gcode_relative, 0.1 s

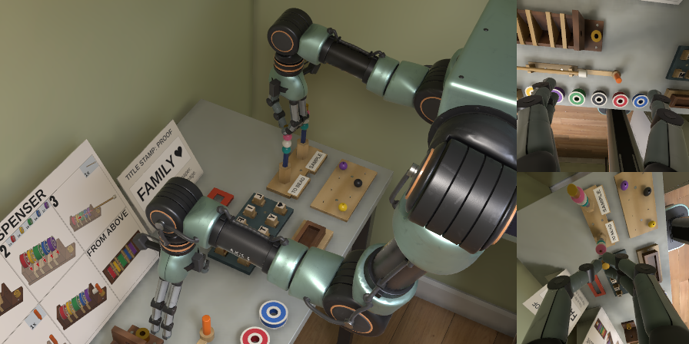R 512 -299 988, 0 0 -100, -94 35 0, 1, tips 0 -9 146, 12 7 147, -12 10 147. L 487 175 971, 0 0 -100, 0 -100 0, 126, tips 0 75 145, 12 -74 147, -12 -74 147. Base. Camera 15 868 2127, 30 -63 -71, -89 -45 2

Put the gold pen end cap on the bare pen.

T1 G91 G1 X-0.1 Y-2.2 Z-0.3 A0.0 B0.0 C0.0 S0.0
